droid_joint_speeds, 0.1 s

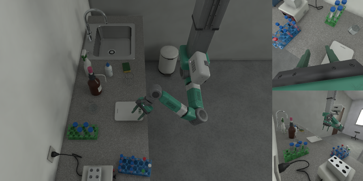R joints -7 79 62 123 -66 -94 122, 336 -395 1116, 31 -54 -78, -75 -64 15, 52. Torso joints 95. Base. Camera 974 -404 2329, -57 1 -82, 1 100 0

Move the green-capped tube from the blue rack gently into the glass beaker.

[-0.20, -0.07, 0.21, -0.22, 0.50, 0.15, 0.09, 0.59, 0.000, 0.000, 0.000, 0.00]
